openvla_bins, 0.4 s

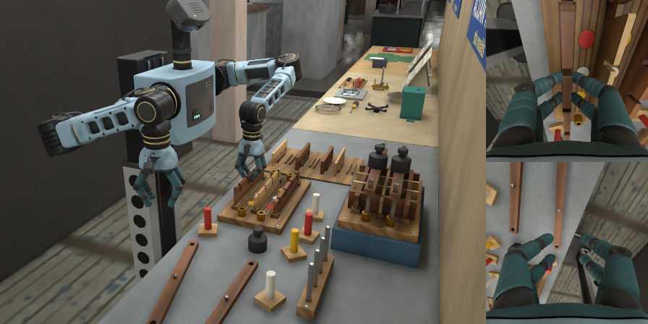R -194 85 1011, -1 92 40, -100 -3 4, 38, tips 19 -27 131, 19 27 131, -19 27 131, -19 -27 131. L 25 47 1451, -2 94 35, 92 16 -36, 5, tips 19 11 130, 19 -11 130, -19 -10 131, -19 11 130. Base. Camera 693, 0 -92 -39

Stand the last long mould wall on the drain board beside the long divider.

128 128 128 128 128 128 87 128 128 128 128 128 128 128 128 128 128 128 128 129 132 133 128 128 128 0 128 128 128 128 128 128 128 128 128 128 128 128 128 128 128
